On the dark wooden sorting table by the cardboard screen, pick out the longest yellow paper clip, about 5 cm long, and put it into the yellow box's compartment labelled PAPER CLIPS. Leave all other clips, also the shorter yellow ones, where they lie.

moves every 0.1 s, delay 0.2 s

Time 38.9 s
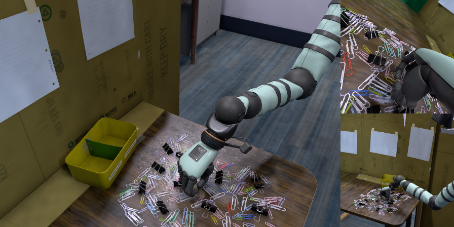C539 R516670379498600497423496436000t515536608i522556610m505543574r489540566l473537559e599632452

hold
Rt500501500i500498500
Rt500504500i499495500
hold
Rt500504501i500496500
Rt500499500i500499500
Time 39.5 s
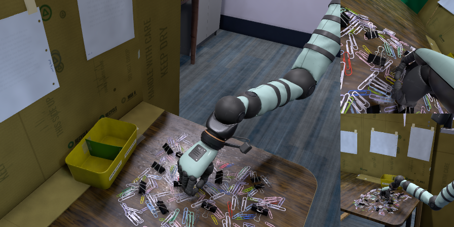C539 R515670379498600497423496436000t515539608i521553610m505543574r489540566l473537559e599632452

Rt501502498i500497497m500500498r500500498l500500499
Rt501503498i500496497m500500497r500500497l500500497
Rt501504498m500500497
Rm500500497r500500497
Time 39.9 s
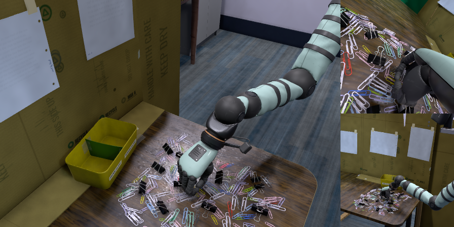C539 R515670379498600497423496436000t515539608i521552609m505543573r489540565l473537559e599632452

Rm500500497r500500497l500500498
R501500500m500500497l500500498
R501497501m500500497r500500497l500500498
R500494500500500501500
